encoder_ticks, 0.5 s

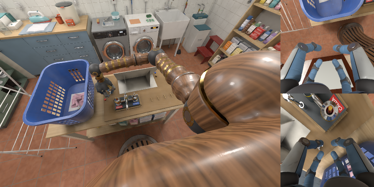R joints 22 74 -99 93 74 -83 0, 645 16 920, -2 -1 -100, 29 96 -1, 43, tips 0 -31 179, 31 0 179, 0 31 179, -31 0 179. L joints 102 100 -66 132 114 -100 145, 386 480 1306, 0 0 -100, 34 -94 0, 60, tips 0 40 178, 40 0 178, 0 -40 179, -40 0 178. Torso joints 428. Base. Head -28 58. Camera 97 -28 1657, 46 -25 -85, -47 -88 0
2300,2887,920,3107,2886,1108,2049,43,0,-31,179,31,0,179,0,31,179,-31,0,179,3207,3190,1297,3553,3345,911,3693,60,0,40,178,40,0,178,0,-40,179,-40,0,178,428,0,0,2048,1729,2711

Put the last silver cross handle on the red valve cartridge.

2278,2862,891,2954,2882,1187,1819,43,0,-31,179,32,0,179,0,31,179,-31,0,179,3208,3188,1297,3554,3345,911,3692,60,0,40,178,40,0,179,0,-40,178,-40,0,179,428,0,0,2048,1730,2711
